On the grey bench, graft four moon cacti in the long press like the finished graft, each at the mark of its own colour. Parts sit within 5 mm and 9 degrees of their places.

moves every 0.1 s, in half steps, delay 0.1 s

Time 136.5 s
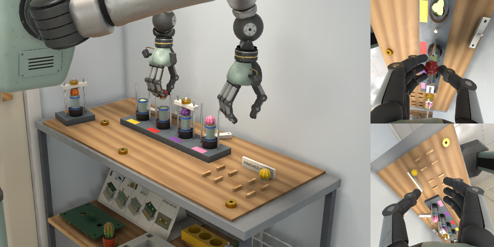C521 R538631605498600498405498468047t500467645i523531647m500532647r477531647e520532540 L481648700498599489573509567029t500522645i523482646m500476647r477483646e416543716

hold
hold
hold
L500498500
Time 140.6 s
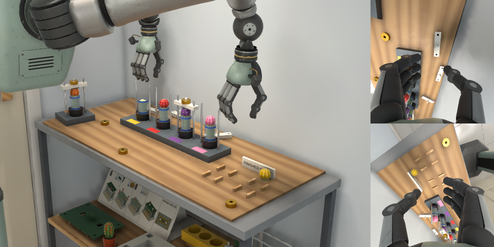C521 R538631605498600498405498468047t500467645i523531647m500532647r477531647e520532540 L466649750498600495569505572047t500533645i523469646m500468646r477468646e406544720

L494598511e527578490
L498576499e524558488
L500548497e521538488
L498528496e514526491
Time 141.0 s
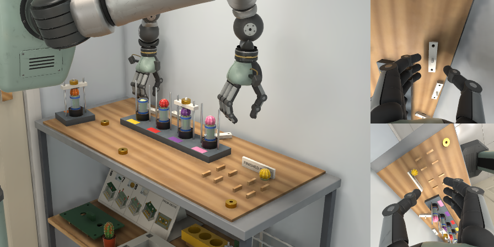C521 R538631605498600498405498468047t500467645i523531647m500532647r477531647e520532540 L465668753497600496568505573047t500533645i523469646m500469646r477468646e411558719

hold
hold
L500496497
hold
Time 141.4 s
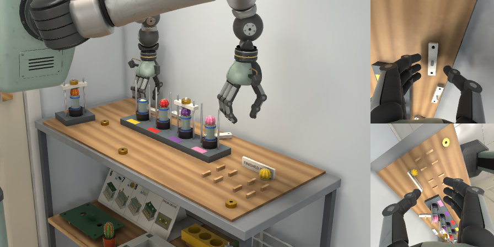C521 R538631605498600498405498468047t500467645i523531647m500532647r477531647e520532540 L465671753498600496568504573047t500533645i523469646m500469646r477468646e412561718

hold
hold
hold
L500496497
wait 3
L495510496502498501500t500497500i500503500m500503500r500503500
L494522498503496500500t500495500i500504500m500505500r500504500
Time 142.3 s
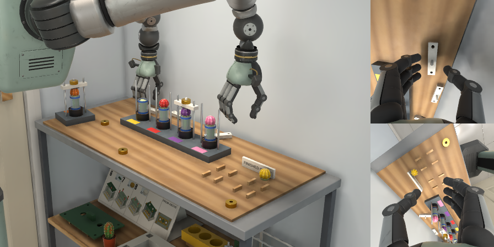C521 R538631605498600498405498468047t500467645i523531647m500532647r477531647e520532540 L465671753498600497568504573047t500533645i523469646m500469646r477469646e412561718

L497526498r500504500
L497526498500498500500t500498500i500501500m500501500r500501500
L498524496t500495499i500502500m500502500r500502500
L497522498t500499500i500499500m500499500r500499500
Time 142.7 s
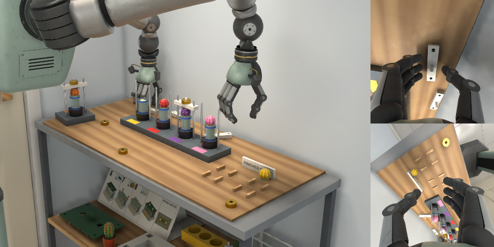C521 R538631605498600498405498468047t500467645i523531647m500532647r477531647e520532540 L465677753497600497566504575039t500529645i523472646m500473646r477472646e413565717

L500510497t500497499i500501500m500502500r500501500
L498502496t500501500m500501500
hold
hold
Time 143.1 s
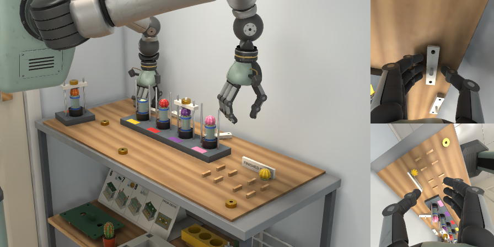C521 R538631605498600498405498468047t500467645i523531647m500532647r477531647e520532540 L465679753497600497566504575035t500527644i523473646m500474646r477473646e414567716

Lt500499500m500501500
Lt500496500i500504500m500505500r500504500
Lt500492500i500508500m500508500r500508500
Lt500490500i500510500m500510500r500510500
Lt500494500i500509500m500505500r500509500
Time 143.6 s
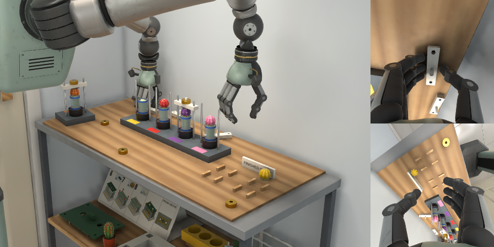C521 R538631605498600498405498468047t500467645i523531647m500532647r477531647e520532540 L465679753497600497566504575026t500523644i523478646m500479646r477478646e414567717

Li500504500m500505500r500504500
Lt500501500i500499500m500501500r500499500
Lt500495498i500501499m500502499r500501499
Lt500490497i500504499m500504499r500504499
Lt500487495i500506498m500506497r500506498
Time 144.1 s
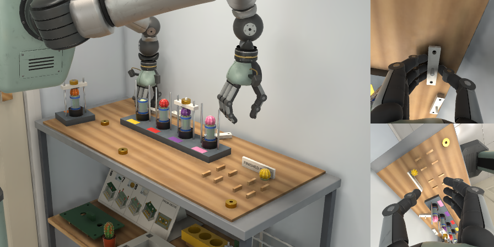C521 R538631605498600498405498468047t500467645i523531647m500532647r477531647e520532540 L465679753497600497566504575020t500520645i523482646m500483647r477482646e414567717

Lt500489496
Lt500489496i500506498m500507498r500506498
hold
hold
L497468498
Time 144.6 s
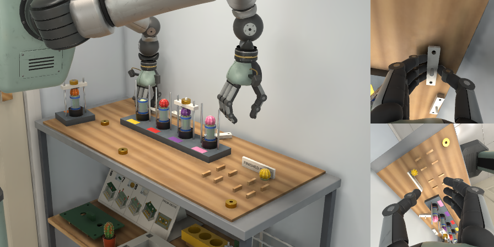C521 R538631605498600498405498468047t500467645i523531647m500532647r477531647e520532540 L465679753497600497566504575017t500518644i523483646m500483646r477483646e414567717

L498436496
L502406487500502500500
L503392472
L512388451500504500500
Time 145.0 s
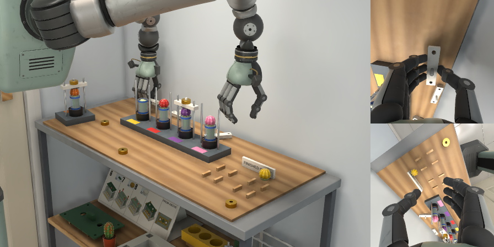C521 R538631605498600498405498468047t500467645i523531647m500532647r477531647e520532540 L465668752497600497567504574017t500518644i523483646m500483647r477483646e410559719

L516398432497506500500
L523416412496506502500
L529432399498506503500e513462492
L532448391499506502500e525458486
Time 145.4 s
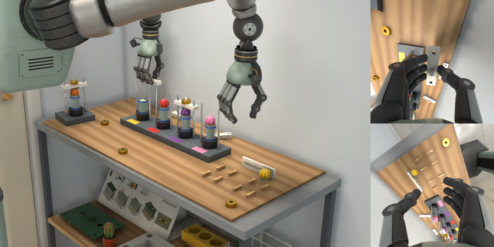C521 R538631605498600498405498468047t500467645i523531647m500532647r477531647e520532540 L469646738498600496569504572017t500518644i523483646m500483647r477483646e404547721

L533460387497506500500e533464483
L532468384e541472479
L534474385497504500500e548468473
L527492405e546482475
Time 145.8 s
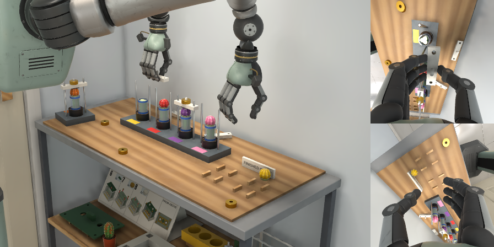C521 R538631605498600498405498468047t500467645i523531647m500532647r477531647e520532540 L477637714497600496572505569017t500518644i523483646m500483647r477483646e409539718

L516510432
L508522463
L501520488
L497510500
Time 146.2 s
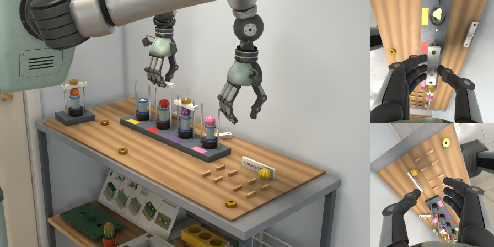C521 R538631605498600498405498468047t500467645i523531647m500532647r477531647e520532540 L481638699496600495573506568017t500518644i523483646m500483647r477483646e416538715

L497502500
hold
hold
L498502499
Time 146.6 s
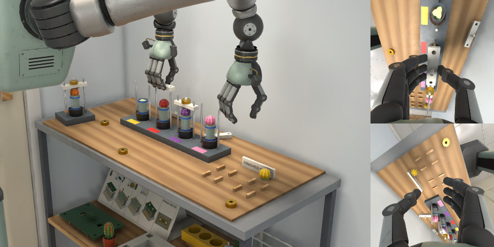C521 R538631605498600498405498468047t500467645i523531647m500532647r477531647e520532540 L481640699496600495573506568017t500518644i523483646m500483647r477483646e416538715

L498506499
L498508499
L498510499
L498510499
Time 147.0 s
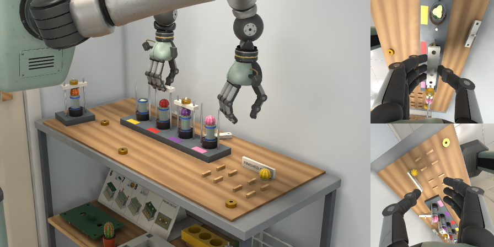C521 R538631605498600498405498468047t500467645i523531647m500532647r477531647e520532540 L481641699496600495573506568017t500518644i523483646m500483647r477483646e417539715

L497508498
L497508498503502500500
L498510499
L498510499500500500500
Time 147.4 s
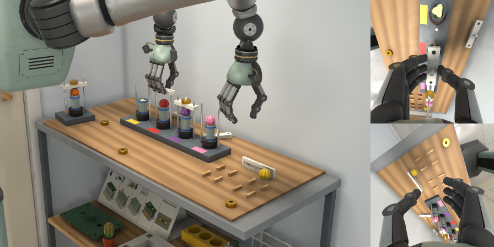C521 R538631605498600498405498468047t500467645i523531647m500532647r477531647e520532540 L481643699496600495573506568017t500518644i523483646m500483647r477483646e417540715

L498510499
L498510499
L498510499
L498510499
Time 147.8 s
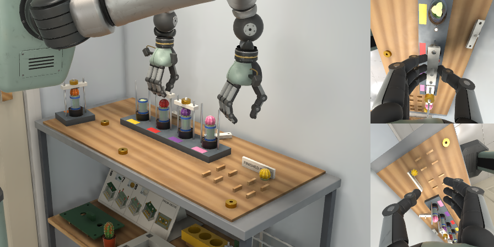C521 R538631605498600498405498468047t500467645i523531647m500532647r477531647e520532540 L481646699496600495573506568017t500518644i523483646m500483647r477483646e418542715

L497510498
L497510498
L498508499
hold
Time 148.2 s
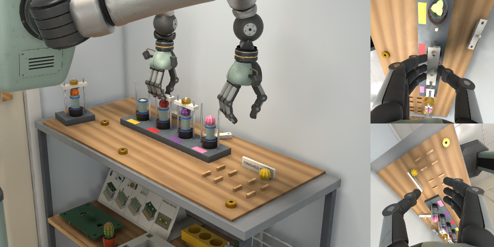C521 R538631605498600498405498468047t500467645i523531647m500532647r477531647e520532540 L481649699496600495573506568017t500518644i523483646m500483647r477483646e418543715

hold
Lt500490497i500504499m500508498r500504499
Lt500496500i500498501m500501500r500498501
Lt500514506i500472506m500483505r500472506
Lt500539506i500445501m500466504r500445501
Lt500549502i500425484m500450499r500426484
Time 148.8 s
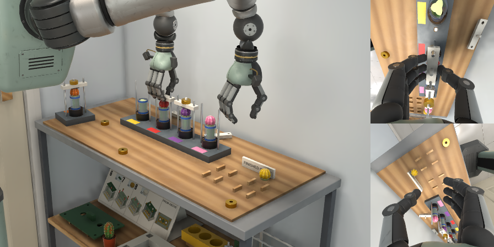C521 R538631605498600498405498468047t500467645i523531647m500532647r477531647e520532540 L481649699496600495573506568022t500520646i523476649m500480648r477476649e418544715

Lt500545496i500449484r500449484
Lt500529494i500473486m500475495r500473487
Li500488491m500488497r500487491
Li500489492r500490492
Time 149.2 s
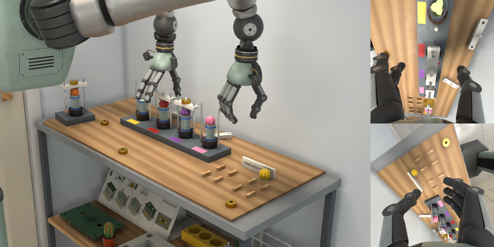C521 R538631605498600498405498468047t500467645i523531647m500532647r477531647e520532540 L481649699496600495573506568119t500568648i523408637m500432648r477407637e418544715

Lt500503498m500500499
L498484499t500498499m500506500
L497466500t500494499m500509500
L501448508501496498500t500491500m500510500
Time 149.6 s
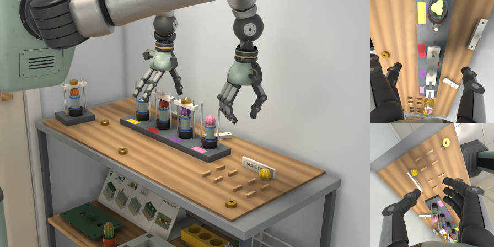C521 R538631605498600498405498468047t500467645i523531647m500532647r477531647e520532540 L481648699496600495573506568126t500573645i523398630m500429647r477398630e418543715

L506438522500488497500t500489500m500510500
L513444545499476494500t500491500m500510500
L521462566499464492500t500493500m500510500
L523484575496456489500t500494500m500511500e491504506
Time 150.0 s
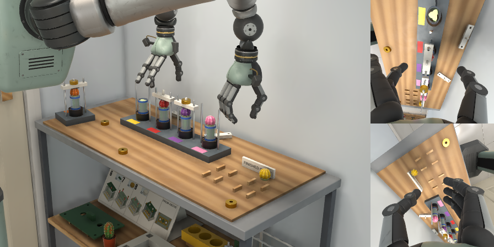C521 R538631605498600498405498468047t500467645i523531647m500532647r477531647e520532540 L483636705499600495567504574102t500562646i523398629m500442647r477398629e415538716

L527502578497452488500t500494500m500511500
L525516574497448488500t500493499m500511500
L521528566497448488500t500492499m500511500
L518544556498448486500t500491500m500512500
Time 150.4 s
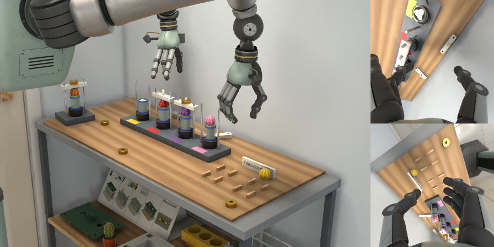C521 R538631605498600498405498468047t500467645i523531647m500532647r477531647e520532540 L489636721509599494536502593083t500555646i523398629m500455647r477398629e412541718

L515558549498448486500t500491500m500512500
L512570537498452486500t500491500m500512500
L508580526498458489500t500491500m500505500
L504578515499470492500t500491500m500505500
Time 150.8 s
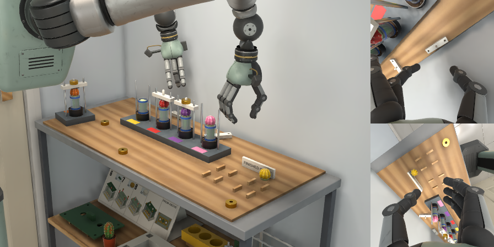C521 R538631605498600498405498468047t500467645i523531647m500532647r477531647e520532540 L493649733520598498498503600059t500546645i523398629m500469647r477398629e410551719

L502572507499482494500t500491500
L502554501t500490500
L500538497501498498500t500496500m500502500
L498524496t500496499i500501501m500508498r500501501
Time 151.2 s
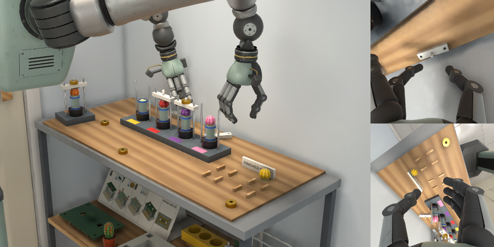C521 R538631605498600498405498468047t500467645i523531647m500532647r477531647e520532540 L494665735524597500483504598045t500536645i523398629m500473647r477398629e411561719

L497516498i500499500m500500499r500500499
Lt500495500m500498500
Lt500496499i500501501m500502499r500500499
L500498497t500499500i500501500m500498500r500499499
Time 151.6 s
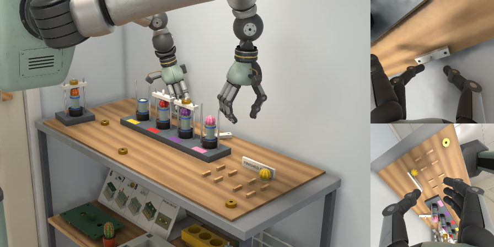C521 R538631605498600498405498468047t500467645i523531647m500532647r477531647e520532540 L494669735524597501482504598039t500532645i523397629m500475646r477399630e412564718

Lt500498500
Lt500497500i500499499m500503500
L499502494500504500500t500498500m500501501e512496494
L499508492500508500500t500496500m500503501
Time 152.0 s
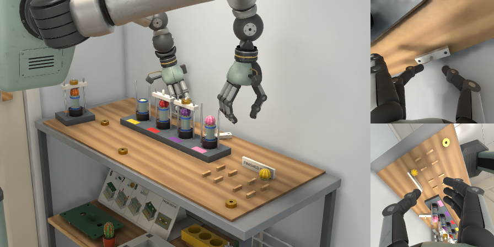C521 R538631605498600498405498468047t500467645i523531647m500532647r477531647e520532540 L494669735524597501482504598036t500529645i523401632m500475646r477398629e412564718

L500518493500508500500t500493501m500504501
L498532496t500494500m500505500
L497526498m500505500
Lt500497500m500501500
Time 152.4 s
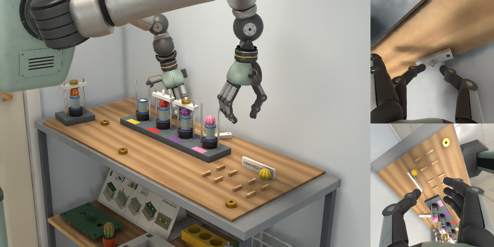C521 R538631605498600498405498468047t500467645i523531647m500532647r477531647e520532540 L495674734524597499487504599026t500524645i523400631m500480647r477398629e414565717

Lt500495499i500499499m500507498r500500501
L498498499t500499500i500498498m500501500
L498498499t500498500
Lt500496499i500498498m500505498r500502502
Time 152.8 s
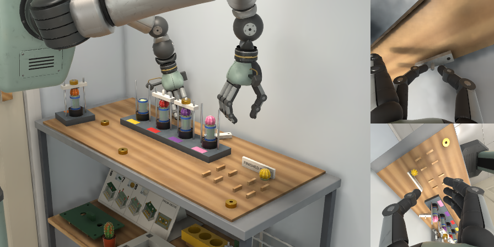C521 R538631605498600498405498468047t500467645i523531647m500532647r477531647e520532540 L495675734524597499487504599018t500520645i523400632m500484646r477397629e414566717

Lt500500501i500497497m500499500r500501500
Lt500499500i500496496
L497498500i500496496r500498498
Li500497498r500498498
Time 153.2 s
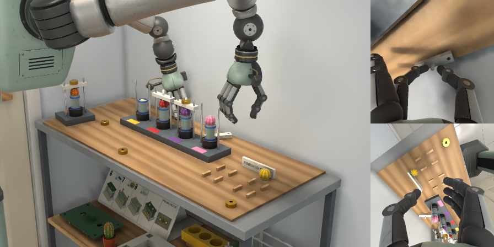C521 R538631605498600498405498468047t500467645i523531647m500532647r477531647e520532540 L495675734524597499487504599017t500519645i523401632m500484646r477400632e414566717

hold
Li500497497r500496496
Lr500497498
Lt500498500m500502500r500496496
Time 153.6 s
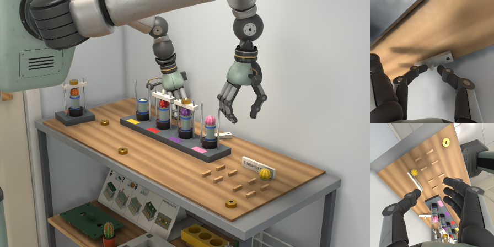C521 R538631605498600498405498468047t500467645i523531647m500532647r477531647e520532540 L494675735524597499487504599018t500519645i523399630m500483646r477401633e414566717

L497498498500498500500t500496500m500504500r500497497
L495498496t500496500
L495498496501498498500t500496500m500504500
Lt500496500m500504500
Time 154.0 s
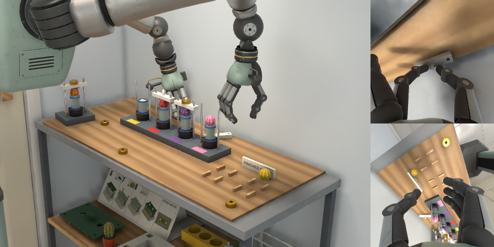C521 R538631605498600498405498468047t500467645i523531647m500532647r477531647e520532540 L494675735524597499486504599012t500516645i523397629m500486646r477398629e414566717

L497496498500500500500t500496500m500504500
L500496497t500496500m500504500
Lt500496500m500505500
Lt500498499i500501501m500504498r500501501
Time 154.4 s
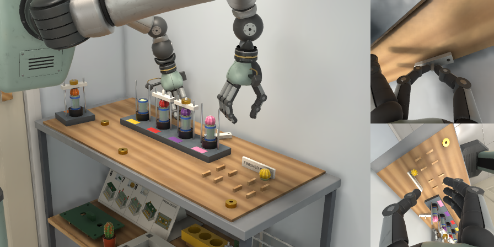C521 R538631605498600498405498468047t500467645i523531647m500532647r477531647e520532540 L494675734525597500485504599005t500512645i523397629m500489647r477398629e413566717

L497498498t500496498i500505505m500508496r500505504
Li500506505r500506505
Lt500494498i500506505m500509497r500506505
Li500506505r500506505
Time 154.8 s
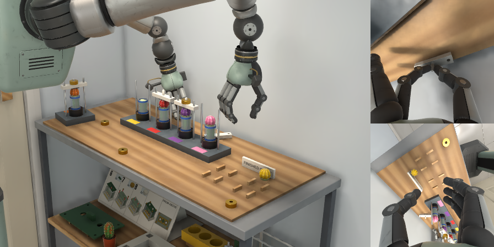C521 R538631605498600498405498468047t500467645i523531647m500532647r477531647e520532540 L494675734524597500485504599003t500512645i523401632m500491646r477401632e413566717

Lt500493498i500506505r500507505
Li500507505m500509496r500507505
Li500505503r500507504
Lt500494497i500503502m500510496r500507504
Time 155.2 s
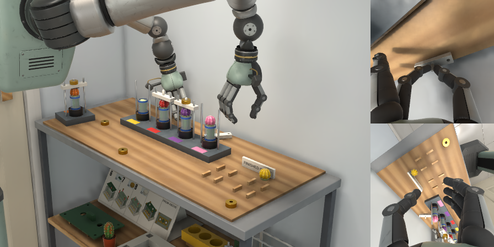C521 R538631605498600498405498468047t500467645i523531647m500532647r477531647e520532540 L494675734525597500485504599003t500511645i523408638m500491647r477409638e413566717

L498486499i500504502r500507504
L500458497i500505503r500507504
L499426492
L503396480500498500500i500504502r500504502
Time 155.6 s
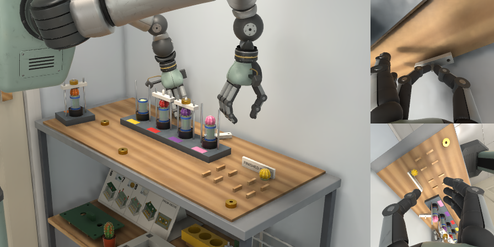C521 R538631605498600498405498468047t500467645i523531647m500532647r477531647e520532540 L494671734524597500486504599003t500511645i523414641m500491647r477417643e412564718

L510382460
Re501502506 L518390433499498502500i500503501r500502501e507446498
L526408412499496502500i500503501e523454490
L534432393500496500500i500504501r500502500e535470484
